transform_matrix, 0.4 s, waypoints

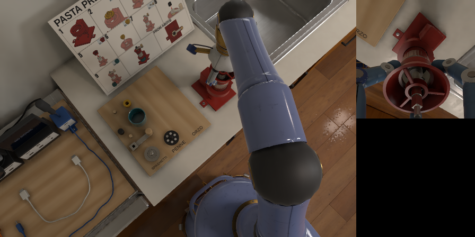R 481 -170 1061, 0 -2 -100, 24 -97 2, 52, tips 0 -32 145, 29 18 146, -31 18 146. Base. Camera 258 127 1759, 26 -15 -96, -59 -81 -3
matrix: 0.971 0.239 -0.002 0.481 0.239 -0.971 -0.024 -0.170 -0.008 0.022 -1.000 1.061; gripper: 0.052; thumb: 0.000 -0.032 0.145; index: 0.029 0.018 0.146; middle: -0.031 0.018 0.146
base: 0.000 0.000 0.000

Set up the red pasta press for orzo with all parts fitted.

matrix: 0.971 0.239 -0.001 0.481 0.239 -0.971 -0.023 -0.170 -0.006 0.022 -1.000 1.047; gripper: 0.037; thumb: 0.000 -0.005 0.134; index: -0.006 -0.003 0.125; middle: 0.007 -0.003 0.125
